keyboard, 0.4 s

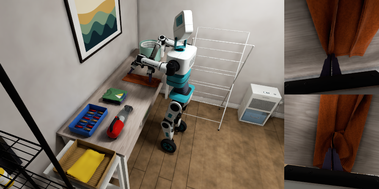R 87 1079 1599, -1 100 0, 34 0 94, 4. L -158 1080 1775, -50 85 18, -34 0 -94, 4. Base. Camera 1111, 0 62 78, 100 0 0

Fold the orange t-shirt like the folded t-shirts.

R> f1 s2 k1 z15 L> a1 f1 s2 k1 z15
